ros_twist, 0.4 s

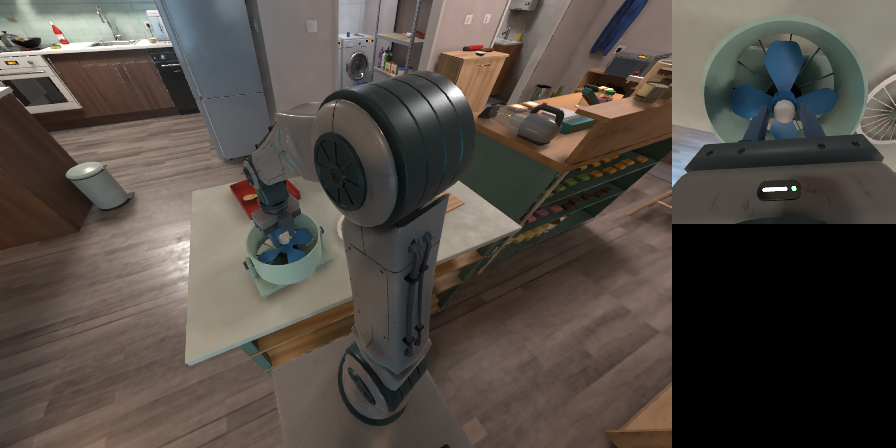R 432 101 117, 1 -1 -100, 38 -92 1, 44. Base. Head -22 46. Camera -2 120 599, 64 -26 -72, -38 -93 0

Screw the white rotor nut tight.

twist: {linear: {x: 0.002, y: -0.001, z: 0.004}, angular: {x: -0.02, y: 0.03, z: 1.86}}
gripper: {position: 0.044}
cmd_vel: {linear: {x: 0.000, y: 0.000}, angular: {z: 0.000}}
head: {pan: 0.00, tilt: 0.00}
